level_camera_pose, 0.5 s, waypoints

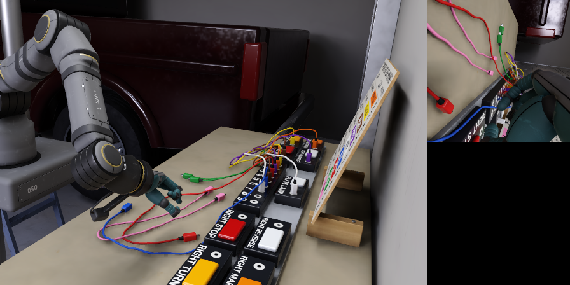R -44 349 686, 73 68 7, 0 -10 100, 11, tips 14 23 91, 15 57 92, 5 36 62. Base. Camera 432, 2 29 96, 100 -6 0
R489587422573568507500490600011t500500500i500500500m500500500 B500500500

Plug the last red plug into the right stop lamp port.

R494601426569569522469500595012i500499499m500501500
